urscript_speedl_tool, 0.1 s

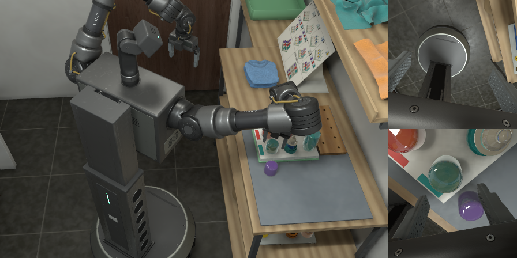R 358 1349 1073, 0 100 0, 90 0 -43, 68. L -17 1172 1376, 0 100 0, 85 0 -52, 110. Base. Camera 1458, 2 76 64, 100 -2 0

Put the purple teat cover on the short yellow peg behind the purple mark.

speedl(in_tool([-0.173, 0.058, 0.080, 0.00, 0.00, 0.00]), a=5) # right
rq_move(96) # right
speedl(in_tool([0.000, 0.000, 0.000, 0.00, 0.00, 0.00]), a=5) # left
rq_move(0) # left
set_base([0.000, 0.000, 0.00])
